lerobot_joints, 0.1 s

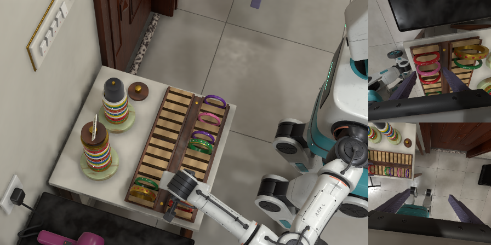R joints 150 12 -116 60 145 -113 45, 408 -109 397, 0 0 -100, 0 -100 0, 128. L joints 92 78 -86 94 109 -89 -72, 429 393 49, 1 -34 -94, 100 4 0, 87. Torso joints 216. Base. Camera 337 941 1531, 10 -45 -89, -94 -33 6
{"right_j1.pos": 150.5, "right_j2.pos": 12.5, "right_j3.pos": -115.7, "right_j4.pos": 59.5, "right_j5.pos": 145.1, "right_j6.pos": -113.1, "right_j7.pos": 44.8, "right_grip.pos": 100, "left_j1.pos": 91.6, "left_j2.pos": 78.3, "left_j3.pos": -86.2, "left_j4.pos": 93.8, "left_j5.pos": 109.5, "left_j6.pos": -89.1, "left_j7.pos": -71.6, "left_grip.pos": 68, "t1.pos": 216.1, "forward.pos": 0.0, "left.pos": 0.0, "turn_left.pos": 0.0}

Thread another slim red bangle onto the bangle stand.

{"right_j1.pos": 150.5, "right_j2.pos": 12.5, "right_j3.pos": -115.7, "right_j4.pos": 59.5, "right_j5.pos": 145.1, "right_j6.pos": -113.1, "right_j7.pos": 44.8, "right_grip.pos": 100, "left_j1.pos": 91.3, "left_j2.pos": 78.5, "left_j3.pos": -86.3, "left_j4.pos": 93.9, "left_j5.pos": 109.6, "left_j6.pos": -88.6, "left_j7.pos": -71.9, "left_grip.pos": 48, "t1.pos": 216.1, "forward.pos": -0.2, "left.pos": 0.0, "turn_left.pos": 0.0}
